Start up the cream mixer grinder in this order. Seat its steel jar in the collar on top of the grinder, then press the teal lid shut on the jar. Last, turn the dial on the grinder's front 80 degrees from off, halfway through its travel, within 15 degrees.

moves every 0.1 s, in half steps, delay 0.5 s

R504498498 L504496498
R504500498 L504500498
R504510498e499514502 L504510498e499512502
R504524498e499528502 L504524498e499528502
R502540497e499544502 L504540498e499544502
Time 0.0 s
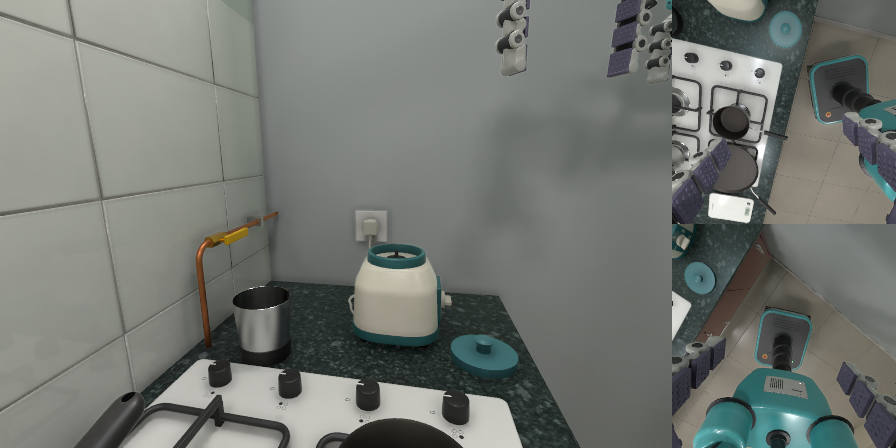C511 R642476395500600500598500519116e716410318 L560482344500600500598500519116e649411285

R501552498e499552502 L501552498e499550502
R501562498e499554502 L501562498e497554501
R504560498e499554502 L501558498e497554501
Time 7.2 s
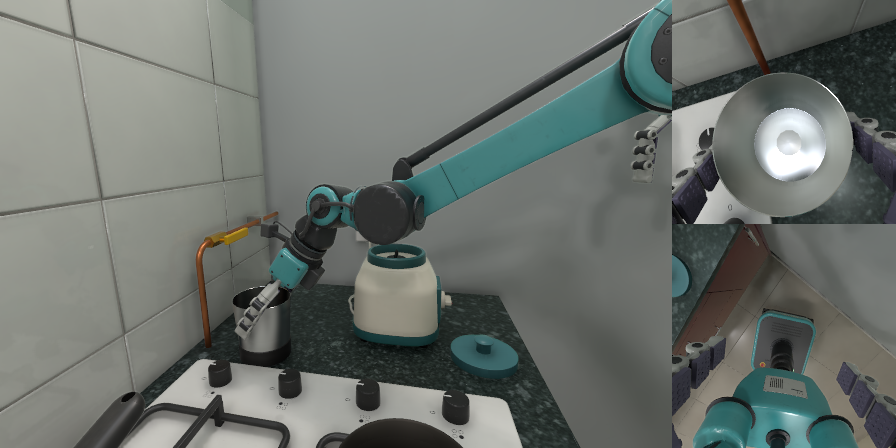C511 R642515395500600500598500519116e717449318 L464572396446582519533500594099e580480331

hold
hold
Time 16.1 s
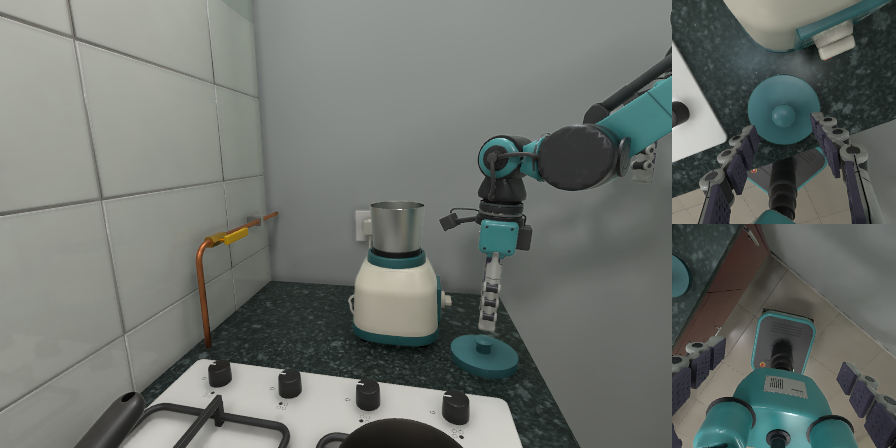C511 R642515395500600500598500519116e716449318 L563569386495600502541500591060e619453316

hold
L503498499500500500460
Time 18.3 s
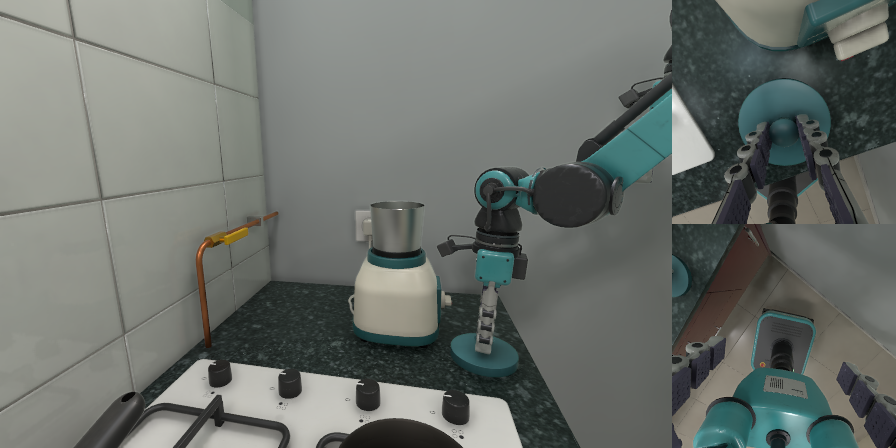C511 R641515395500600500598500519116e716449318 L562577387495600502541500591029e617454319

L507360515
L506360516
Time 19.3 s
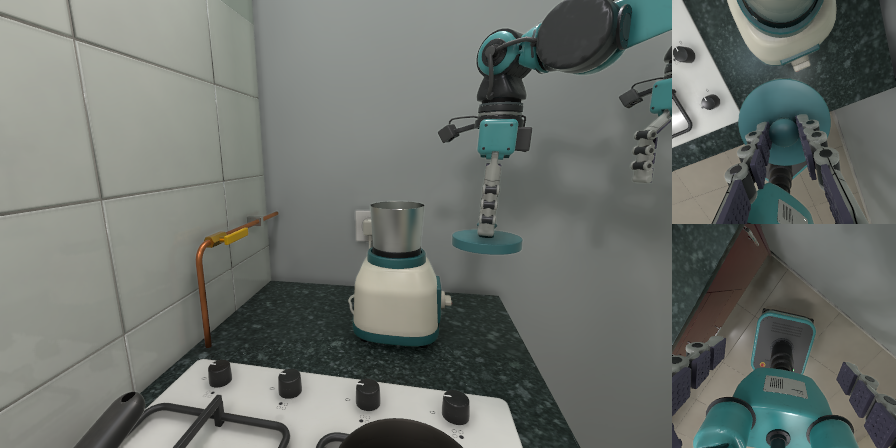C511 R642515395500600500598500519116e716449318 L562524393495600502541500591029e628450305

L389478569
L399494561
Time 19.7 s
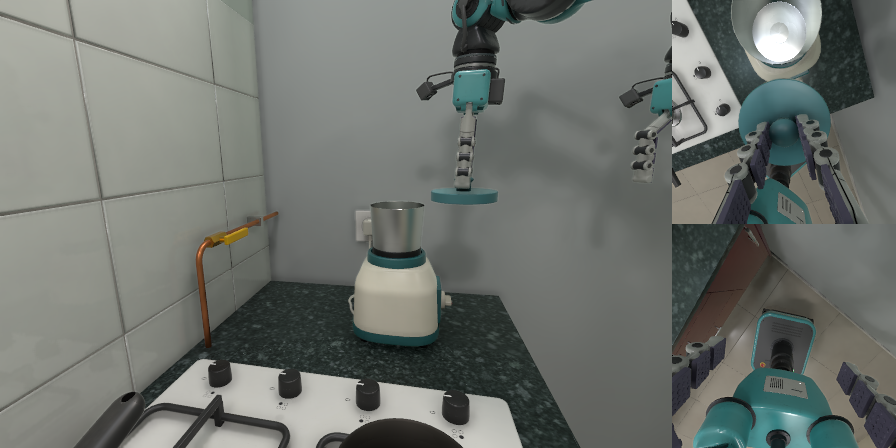C511 R642515395500600500598500519116e716449318 L551508402496600502541500591029e619453316

L471534517
L491526506
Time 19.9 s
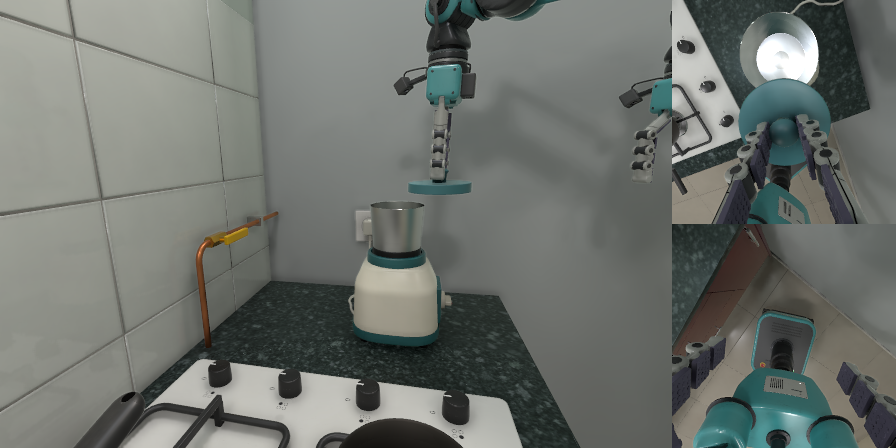C511 R641515395500600500598500519116e716449318 L541506408496600502541500591029e611458325

hold
hold
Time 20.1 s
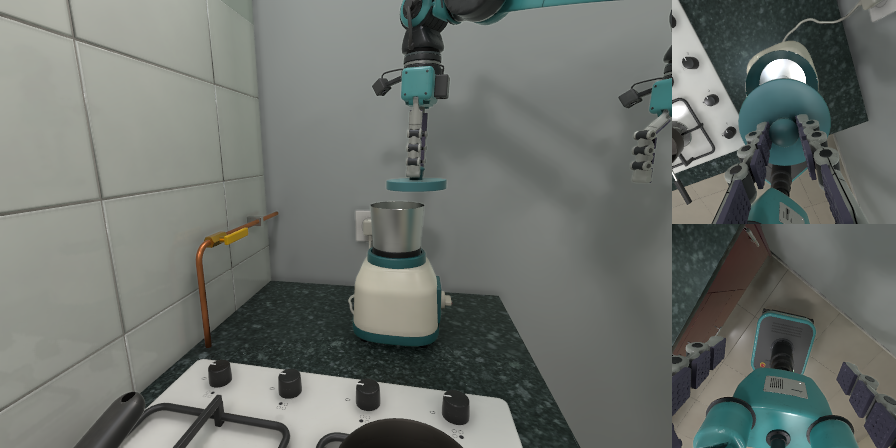C511 R641515395500600500598500519116e717449318 L533507413496600502541500591029e604464332

L501498498
hold
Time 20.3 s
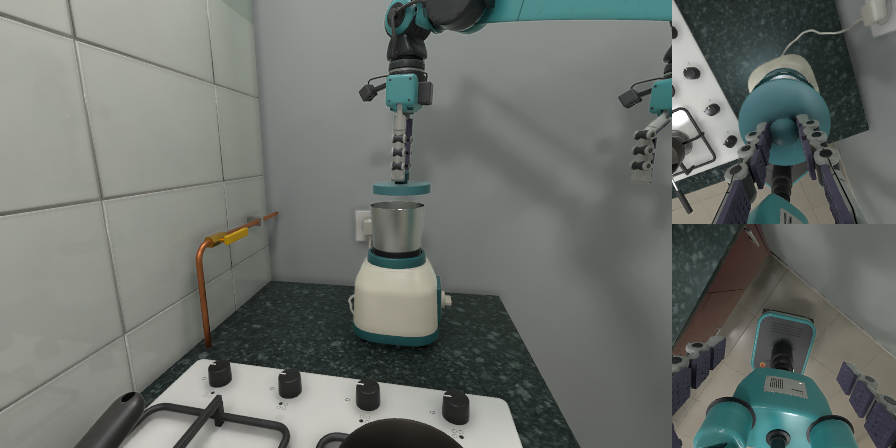C511 R641515395500600500598500519116e717449318 L530510415496600502541500591029e602466334

hold
L502498497
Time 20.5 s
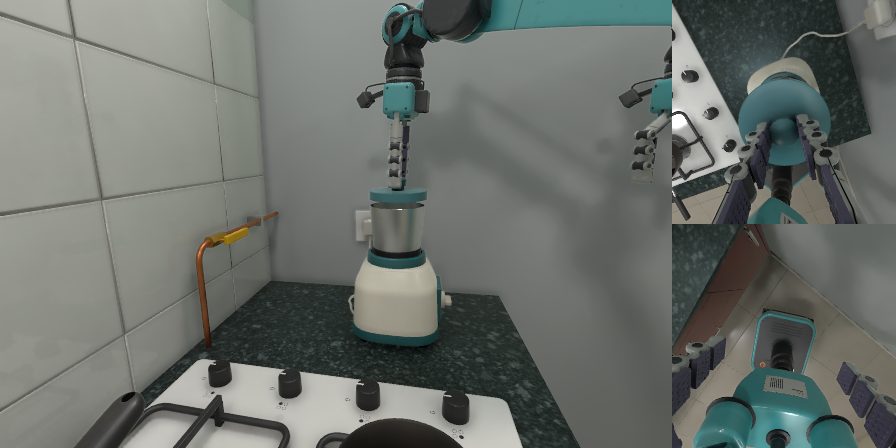C511 R642515395500600500598500519116e717449318 L530512415495600502541500591029e602466334

L501502498
L501506498
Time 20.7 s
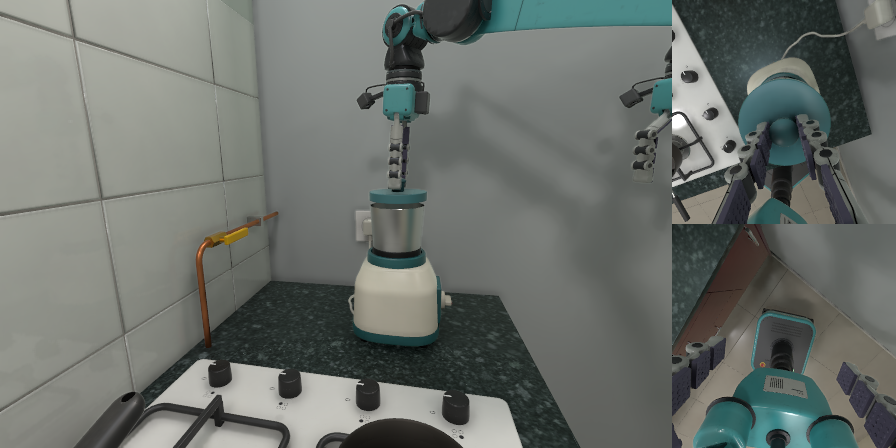C511 R642515395500600500598500519116e717449318 L529512415495600502541500591029e602466334

L503508499
L503510499
L503510499
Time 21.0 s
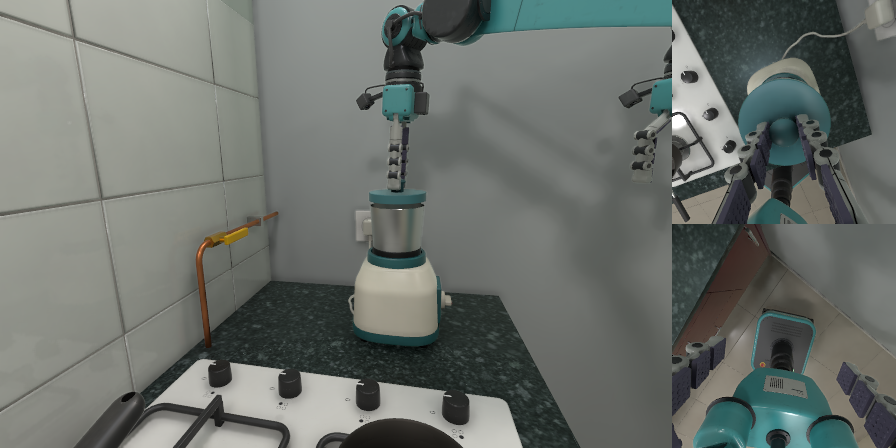C511 R642515395500600500598500519116e717449318 L529512415495600502541500591029e602466334

L504510498
L502510497
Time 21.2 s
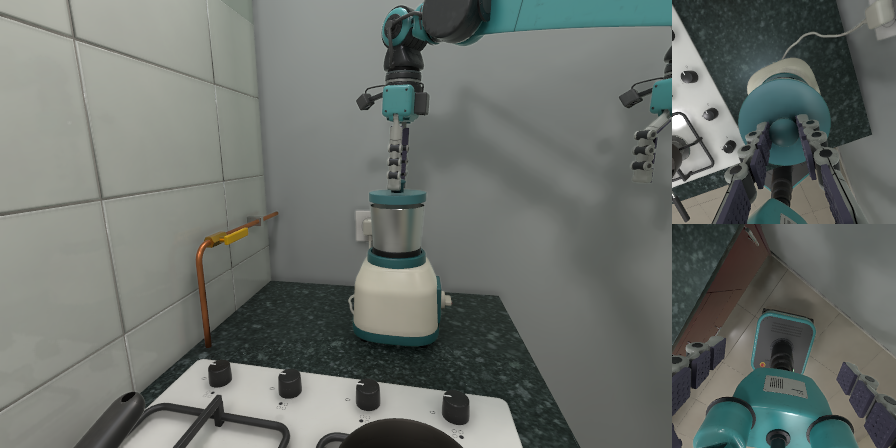C511 R642515395500600500598500519116e717449318 L529512415495600502541500591029e602466334

L502510497
L502510497
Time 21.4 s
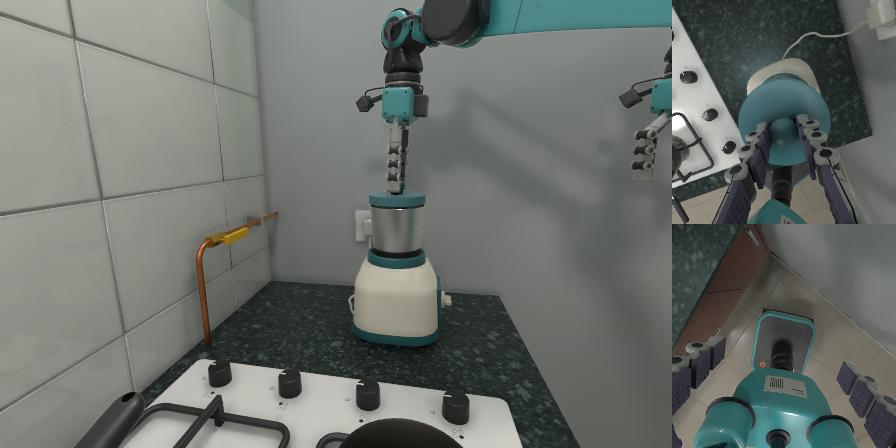C511 R642515395500600500598500519116e717449318 L529514415495600502541500591029e602466334

L503510499
L503510499
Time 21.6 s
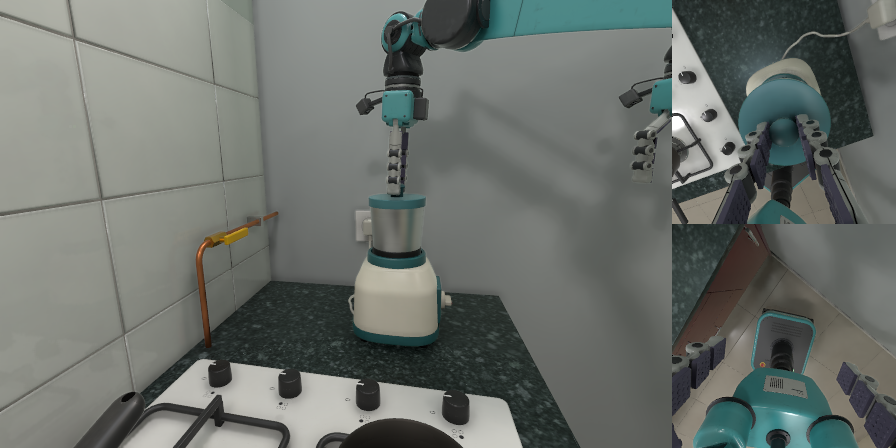C511 R642515395500600500598500519116e717449318 L529515415495600502541500591029e602466334

L503514499
L503518499
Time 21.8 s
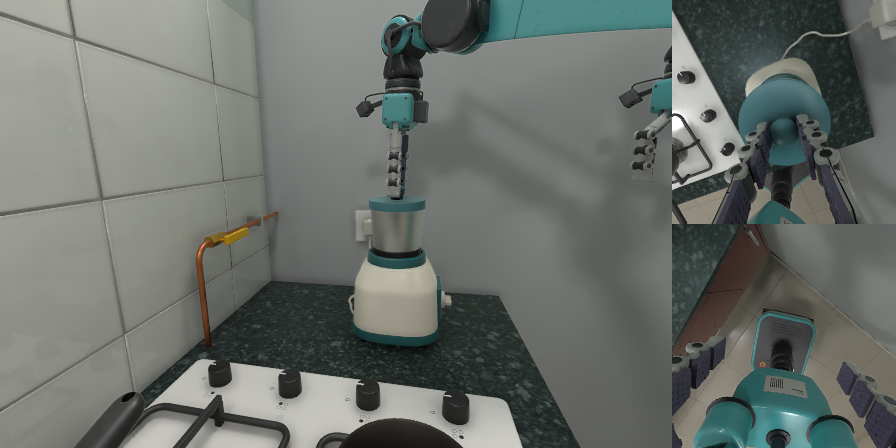C511 R642515395500600500598500519116e717449318 L529516415495600502541500591029e602465333

L503522499
L503526499
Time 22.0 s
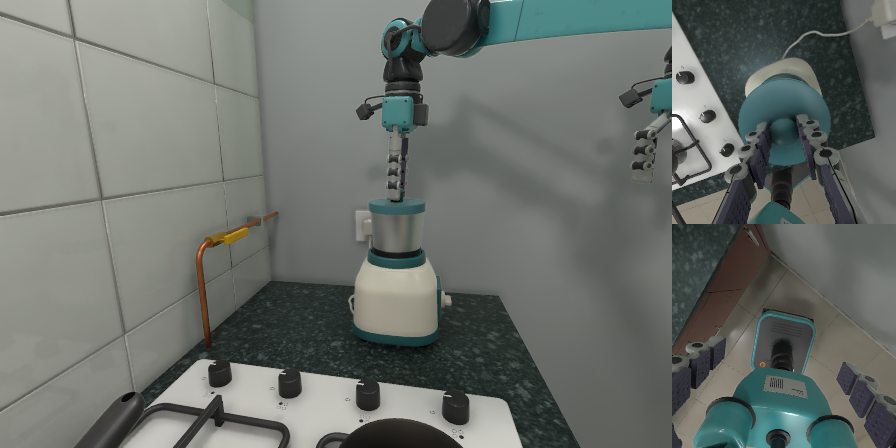C511 R642515395500600500598500519116e717449318 L529517415495600502541500591029e602465333

L500498500
hold
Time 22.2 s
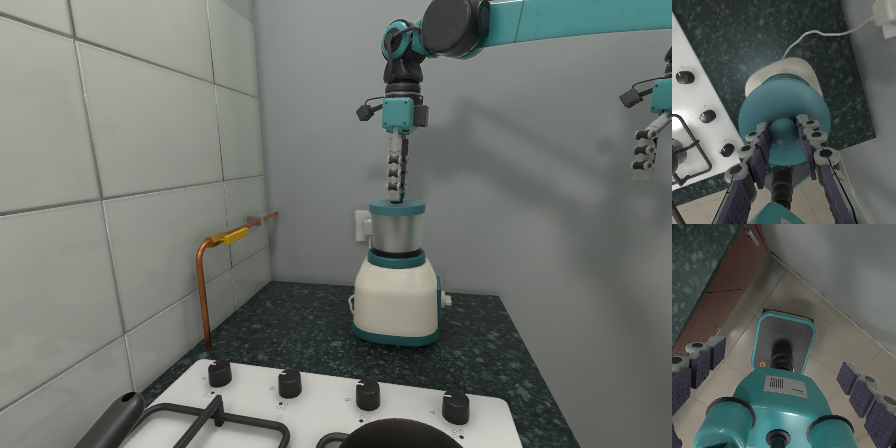C511 R642515395500600500598500519116e717449318 L529517415495600502541500591029e602465333

hold
hold
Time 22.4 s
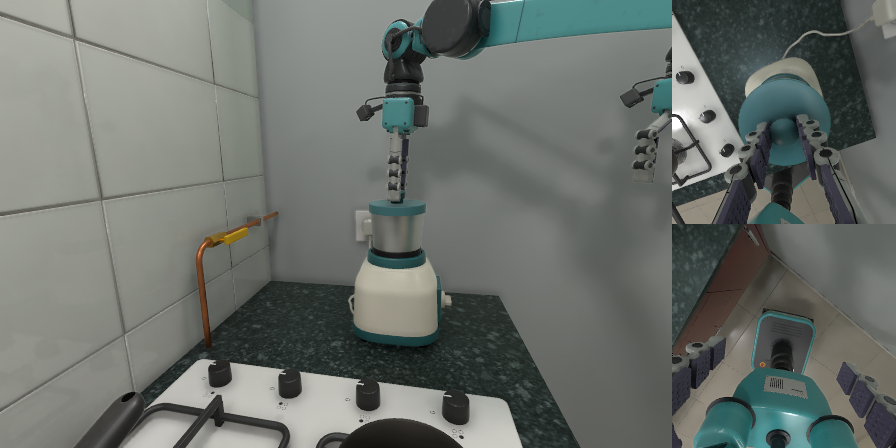C511 R642515395500600500598500519116e716449318 L529517415495600502541500591029e602465333

hold
hold
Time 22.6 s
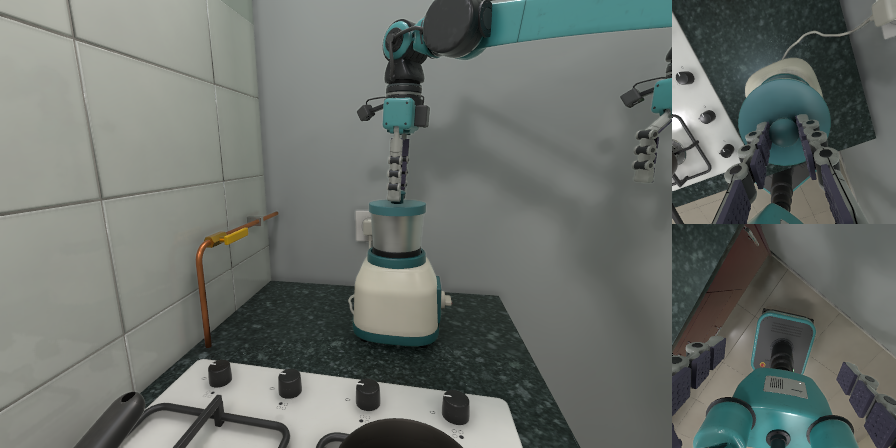C511 R642515395500600500598500519116e716449318 L529517415494600503541500591029e602465333

L503504499
L504510498
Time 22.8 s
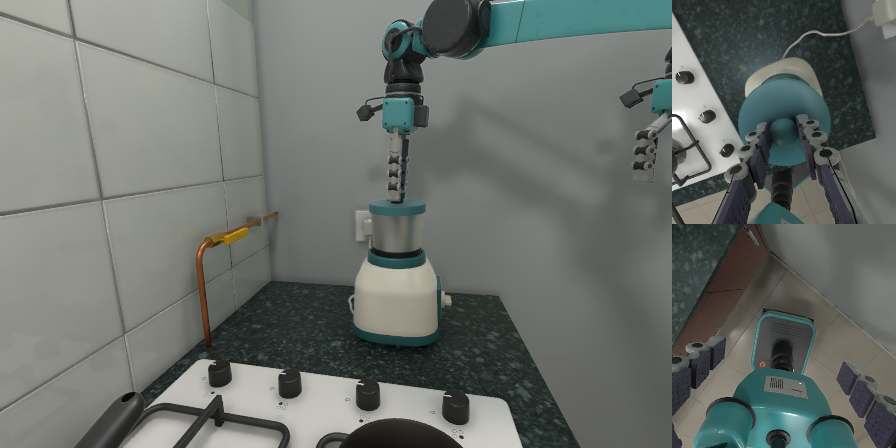C511 R641515395500600500598500519116e716449318 L529517415495600502541500591029e602466333

L503514499
L503518499
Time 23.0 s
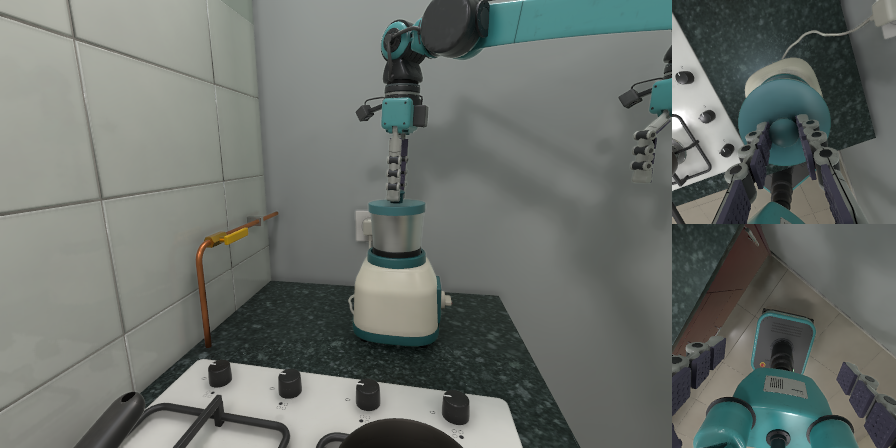C511 R642515395500600500598500519116e716449318 L529517415495600502541500591029e602465333

L503520499
L503524499
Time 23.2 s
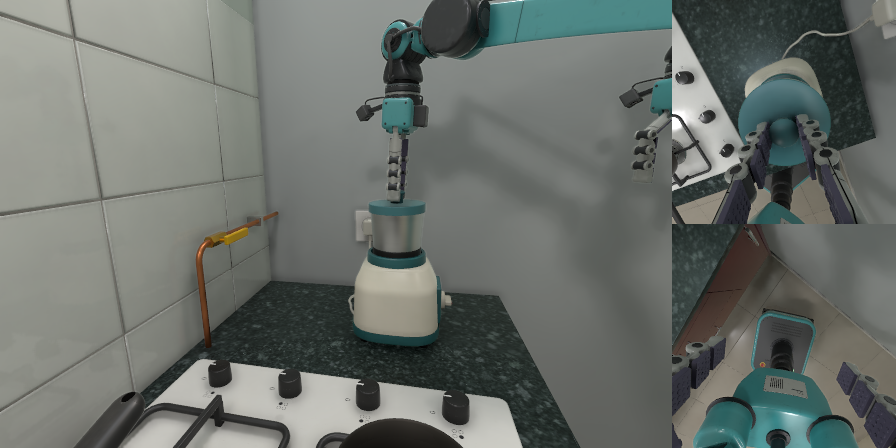C511 R642515395500600500598500519116e717449318 L529517415495600502541500591029e602465333

hold
hold
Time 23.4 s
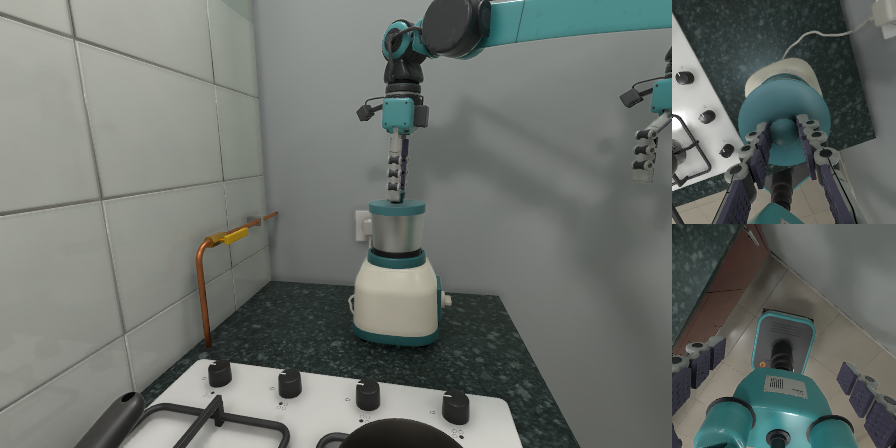C511 R642515395500600500598500519116e716449318 L529517415495600502541500591029e602465333

hold
L499526502
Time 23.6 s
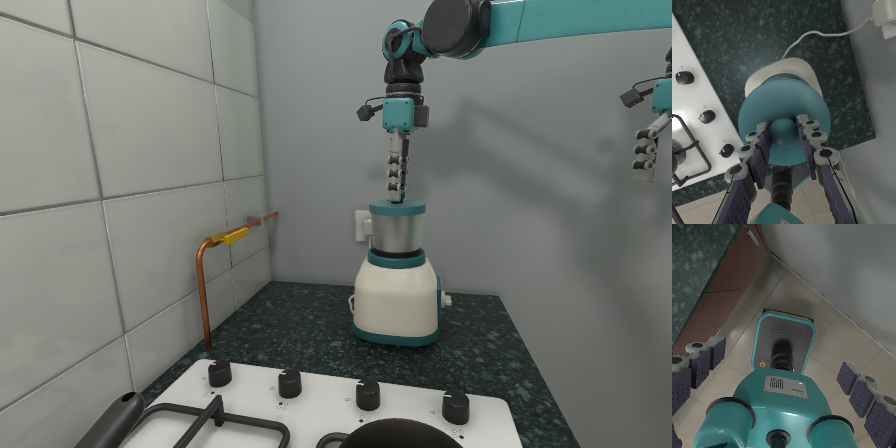C511 R642515395500600500598500519116e716449318 L529517415495600502541500591029e602465333

L499528502
L499530502
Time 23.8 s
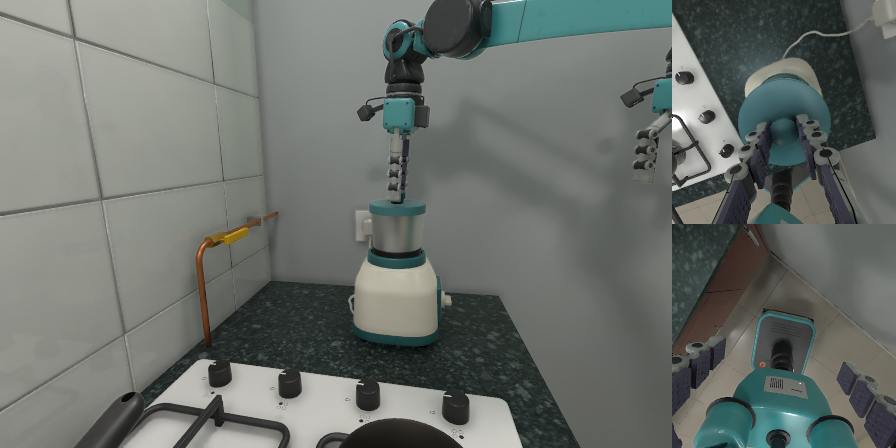C511 R642515395500600500598500519116e716449318 L529518415495600503541500591029e602465333

L499528502
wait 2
L499522502
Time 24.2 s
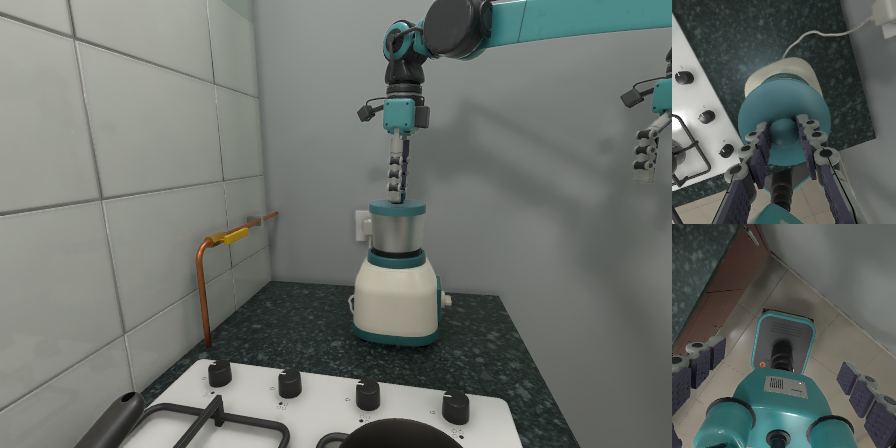C511 R642515395500600500598500519116e716449318 L529518415495600502541500591030e602465333

hold
hold
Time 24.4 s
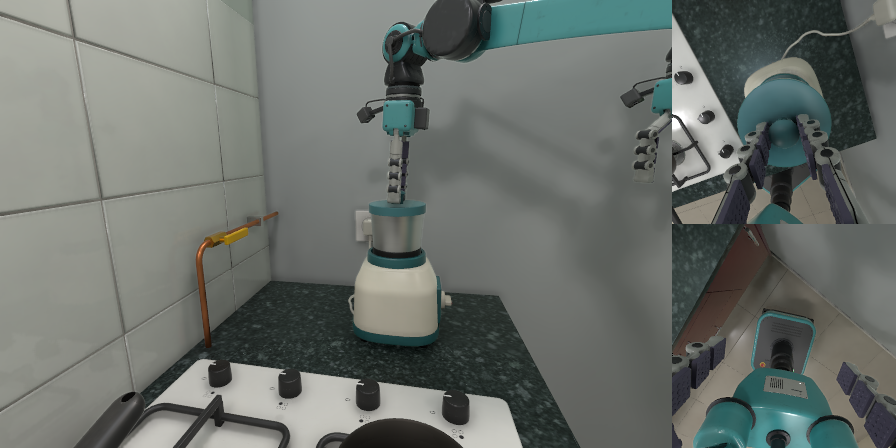C511 R642515395500600500598500519116e716449318 L529519415495600502541500591030e602465333

L500508500
L503498499500500500525
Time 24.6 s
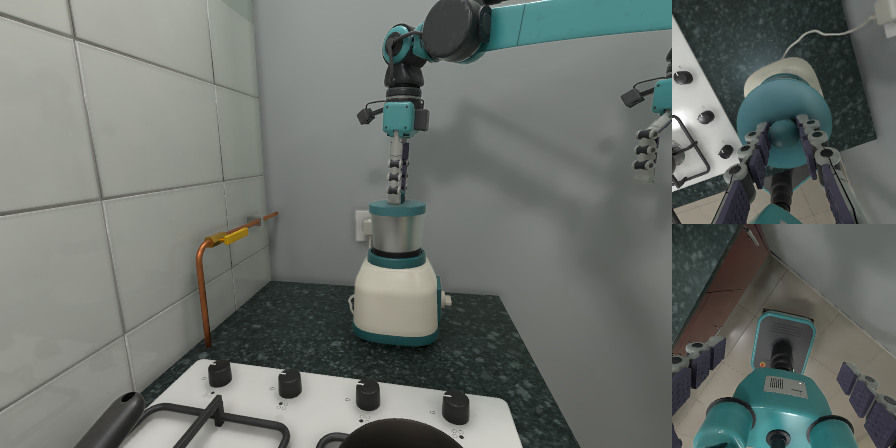C511 R642515395500600500598500519116e716449318 L529519415495600502541500591030e602465333

L504496498
hold
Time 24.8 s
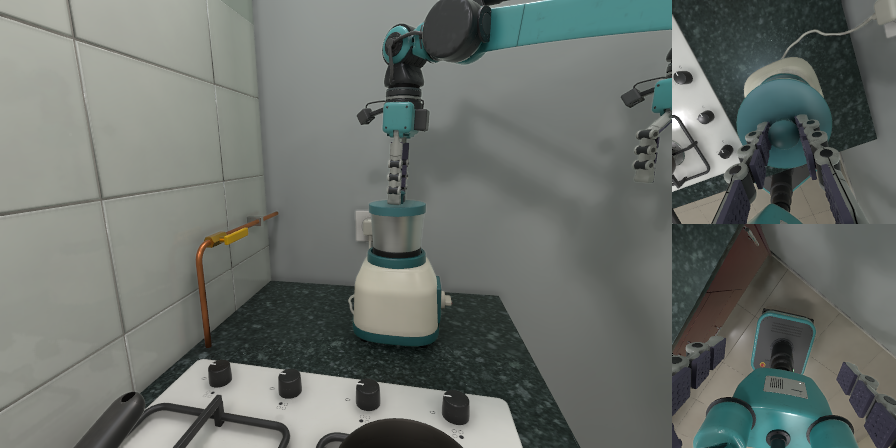C511 R642515395500600500598500519116e716449318 L529519415495600502541500591030e602465333

hold
L505490496
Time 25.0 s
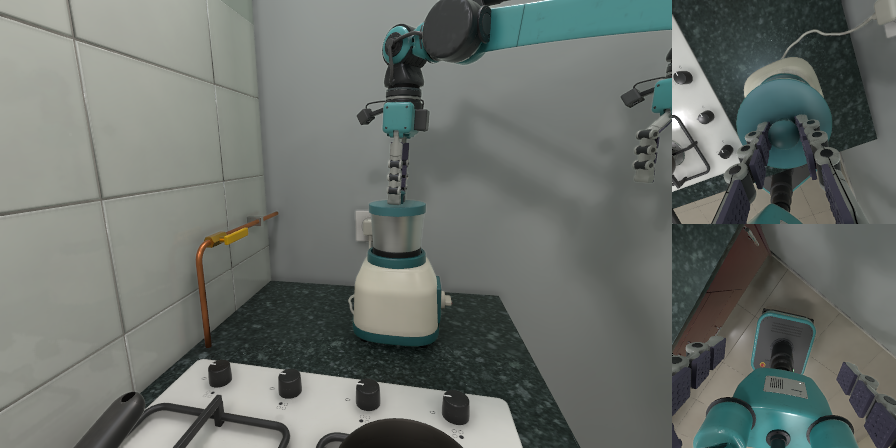C511 R642515395500600500598500519116e716449318 L529519415495600502541500591030e602465333

L505474496
L512458494503500499500
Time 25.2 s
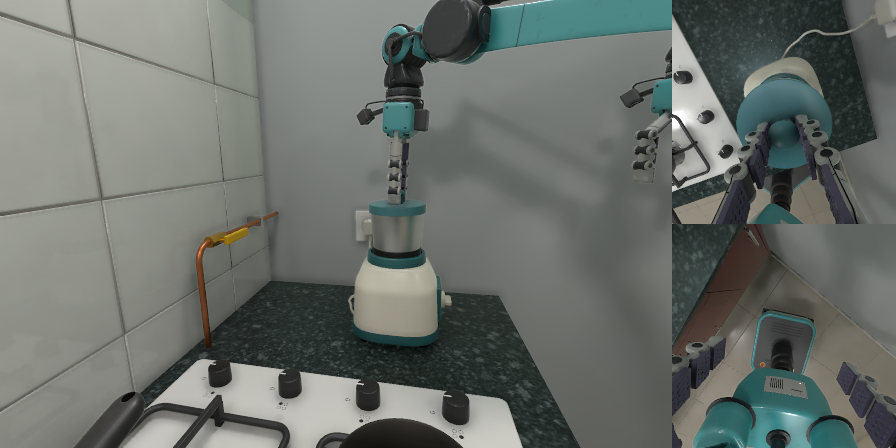C511 R642515395500600500598500519116e716449318 L529519415495600502541500591036e602465333

L539458479516496499500
L570468459529492496500
